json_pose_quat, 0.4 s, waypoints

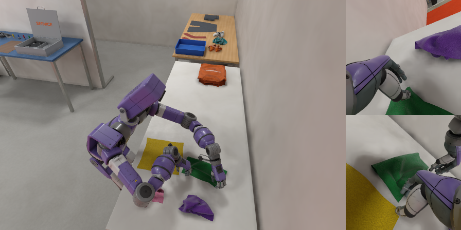R 425 29 825, -13 -5 -99, 91 39 -14, 35, tips 15 22 125, 21 72 125, 4 72 125, -12 71 121. L 645 22 842, 0 0 -100, -74 67 0, 28, tips 15 -25 124, 21 -68 125, 4 -69 126, -12 -69 122. Base. Camera 659 -687 1956, -30 69 -66, 91 41 2
{"right": {"position": [0.425, 0.029, 0.825], "rotation": [0.040, -0.547, -0.834, 0.059], "gripper": 0.035, "thumb": [0.015, 0.022, 0.125], "index": [0.021, 0.072, 0.125], "middle": [0.004, 0.072, 0.125], "ring": [-0.012, 0.071, 0.121]}, "left": {"position": [0.645, 0.022, 0.842], "rotation": [0.001, 0.407, -0.913, -0.002], "gripper": 0.028, "thumb": [0.015, -0.025, 0.124], "index": [0.021, -0.068, 0.125], "middle": [0.004, -0.069, 0.126], "ring": [-0.012, -0.069, 0.122]}, "base": [0.000, 0.000, 0.000]}

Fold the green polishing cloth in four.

{"right": {"position": [0.425, 0.029, 0.824], "rotation": [0.034, -0.548, -0.834, 0.056], "thumb": [0.015, 0.021, 0.124], "middle": [0.004, 0.071, 0.125], "ring": [-0.013, 0.071, 0.122]}, "left": {"position": [0.646, 0.022, 0.838], "rotation": [0.000, 0.407, -0.913, -0.001], "index": [0.021, -0.067, 0.125]}}
